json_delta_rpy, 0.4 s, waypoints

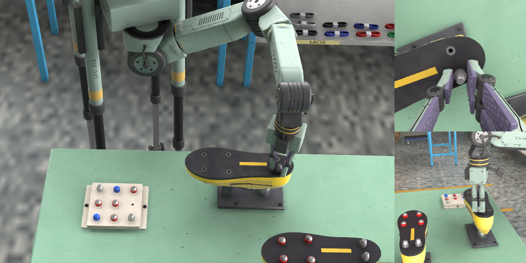R 716 198 157, 0 0 -100, 66 75 0, 18. Base. Camera 1589 -389 1460, -61 25 -76, 34 94 4

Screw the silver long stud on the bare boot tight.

{"arm": {"position": {"x": 0.0, "y": 0.0, "z": -0.1}, "rotation": {"roll": 0.0, "pitch": 0.0, "yaw": -35.8}, "grip": 0.07}, "base": {"forward": -0.1, "left": -0.1, "turn_left": 0.0}}
